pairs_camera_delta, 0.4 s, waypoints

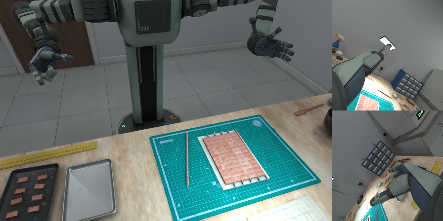R -285 -105 527, 83 36 -42, -53 73 -43, 61, tips 13 -11 103, 13 89 104, 5 37 62, -9 34 56. L 270 -181 592, -76 32 -57, -65 -28 71, 33, tips 60 -75 69, 22 -117 86, 3 -125 90, -14 -118 86. Camera 544, 2 -75 -66

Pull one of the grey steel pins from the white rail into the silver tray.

R: position x=+0 y=+0 z=+0 rotation rx=-0.1 ry=+0.0 rz=+0.0 grip=-1 thumb thumb_x=+0 thumb_y=+0 thumb_z=+0 index index_x=+1 index_y=+0 index_z=+0 middle middle_x=+0 middle_y=+0 middle_z=+1 ring ring_x=+0 ring_y=+0 ring_z=+0 | L: position x=+0 y=+0 z=+0 rotation rx=-0.1 ry=+0.0 rz=+0.0 grip=-33 thumb thumb_x=-17 thumb_y=+8 thumb_z=+5 index index_x=-8 index_y=+48 index_z=+22 middle middle_x=+0 middle_y=+58 middle_z=+12 ring ring_x=+2 ring_y=+41 ring_z=+15
